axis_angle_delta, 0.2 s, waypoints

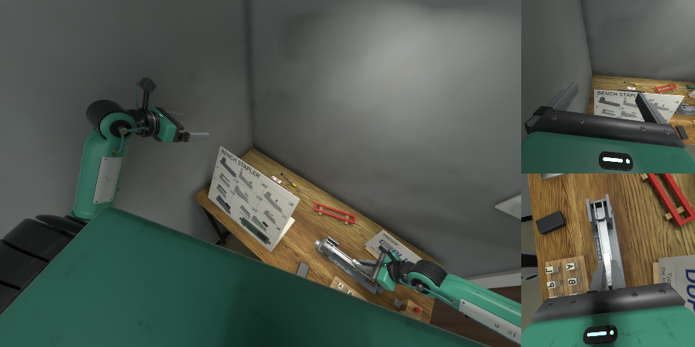R 375 -292 87, 17 45 -88, 93 -37 0, 12. L 492 375 474, 77 -29 -57, -41 -91 -9, 110. Base. Camera 124 24 837, 57 20 -80, 32 -95 0

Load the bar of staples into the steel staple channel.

right position: -0.1 0.1 0.0; rotation: 0.01 -1.00 0.00 1.5; gripper: 0.0
left position: 0.0 0.0 0.0; rotation: -0.65 0.76 0.02 0.1
base: 0.0 0.0 0.0
